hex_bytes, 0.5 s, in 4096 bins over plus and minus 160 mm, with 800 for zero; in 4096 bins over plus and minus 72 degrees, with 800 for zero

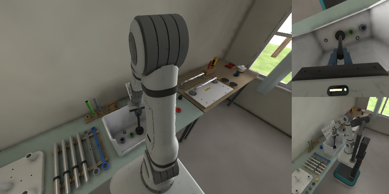R -52 596 431, 0 100 0, -95 0 -32, 17. Base. Head -32 45. Camera 848, 0 71 71, 100 0 0

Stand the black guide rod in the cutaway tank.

7FF7FA930800800800FE6800800800800800
